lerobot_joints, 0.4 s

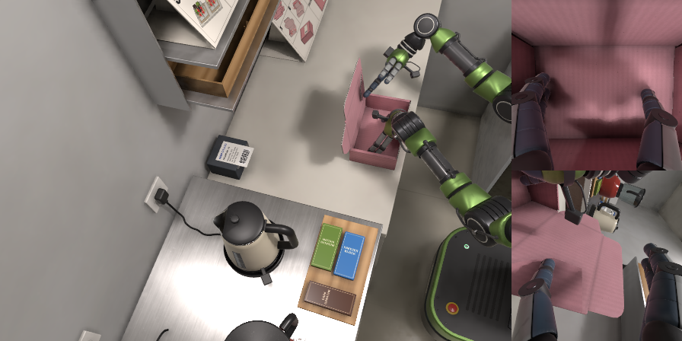R joints 28 22 83 50 -92 -103, 629 -269 209, 32 95 -6, -36 18 91, 126, tips 0 -73 147, 12 74 146, -12 74 147. L joints -41 28 64 21 -51 113, 589 -206 18, 42 2 -91, -2 -100 -3, 126, tips 0 75 145, 12 -74 146, -12 -76 146. Torso joints 624. Base. Camera 471 605 1386, 30 -36 -88, -91 -38 -16
{"right_j1.pos": 28.5, "right_j2.pos": 21.8, "right_j3.pos": 83.5, "right_j4.pos": 49.9, "right_j5.pos": -92.4, "right_j6.pos": -103.3, "right_grip.pos": 100, "right_thumb_x.pos": 0.0, "right_thumb_y.pos": -72.6, "right_thumb_z.pos": 146.7, "right_index_x.pos": 11.5, "right_index_y.pos": 73.8, "right_index_z.pos": 146.4, "right_middle_x.pos": -11.5, "right_middle_y.pos": 73.8, "right_middle_z.pos": 146.6, "left_j1.pos": -40.7, "left_j2.pos": 27.5, "left_j3.pos": 64.1, "left_j4.pos": 20.9, "left_j5.pos": -51.5, "left_j6.pos": 112.9, "left_grip.pos": 100, "left_thumb_x.pos": 0.0, "left_thumb_y.pos": 75.5, "left_thumb_z.pos": 145.3, "left_index_x.pos": 11.5, "left_index_y.pos": -73.6, "left_index_z.pos": 146.4, "left_middle_x.pos": -11.5, "left_middle_y.pos": -76.3, "left_middle_z.pos": 145.7, "t1.pos": 624.5, "forward.pos": 0.0, "left.pos": 0.0, "turn_left.pos": 0.0}

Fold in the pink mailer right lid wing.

{"right_j1.pos": 32.6, "right_j2.pos": 21.7, "right_j3.pos": 87.3, "right_j4.pos": 45.9, "right_j5.pos": -100.2, "right_j6.pos": -102.8, "right_grip.pos": 100, "right_thumb_x.pos": 0.0, "right_thumb_y.pos": -76.4, "right_thumb_z.pos": 144.9, "right_index_x.pos": 11.5, "right_index_y.pos": 73.9, "right_index_z.pos": 146.8, "right_middle_x.pos": -11.5, "right_middle_y.pos": 74.0, "right_middle_z.pos": 146.2, "left_j1.pos": -40.6, "left_j2.pos": 27.5, "left_j3.pos": 62.2, "left_j4.pos": 21.0, "left_j5.pos": -50.6, "left_j6.pos": 112.4, "left_grip.pos": 94, "left_thumb_x.pos": 0.0, "left_thumb_y.pos": 66.5, "left_thumb_z.pos": 149.1, "left_index_x.pos": 11.5, "left_index_y.pos": -73.3, "left_index_z.pos": 146.9, "left_middle_x.pos": -11.5, "left_middle_y.pos": -61.2, "left_middle_z.pos": 150.7, "t1.pos": 623.7, "forward.pos": 0.1, "left.pos": -0.2, "turn_left.pos": 0.0}
